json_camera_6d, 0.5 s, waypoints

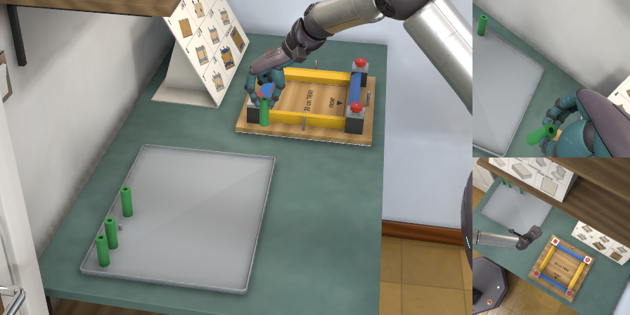R 67 -130 1592, 0 82 57, -97 -15 20, 13, tips 15 34 124, 24 62 125, 6 62 124, -10 42 56, -22 42 51. Base. Camera 1755, 0 -82 -57
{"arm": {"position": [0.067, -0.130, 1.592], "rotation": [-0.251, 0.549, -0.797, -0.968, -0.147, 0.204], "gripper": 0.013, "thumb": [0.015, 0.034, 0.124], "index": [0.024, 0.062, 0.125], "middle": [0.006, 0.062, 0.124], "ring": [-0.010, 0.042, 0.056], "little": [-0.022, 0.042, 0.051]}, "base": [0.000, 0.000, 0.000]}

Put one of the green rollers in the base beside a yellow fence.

{"arm": {"position": [0.164, -0.169, 1.670], "rotation": [-0.193, 0.556, -0.808, -0.981, -0.113, 0.157], "gripper": 0.000, "thumb": [0.016, 0.045, 0.120], "index": [0.022, 0.055, 0.123], "middle": [0.006, 0.055, 0.121], "ring": [-0.010, 0.042, 0.056], "little": [-0.021, 0.041, 0.051]}, "base": [0.000, 0.000, 0.000]}
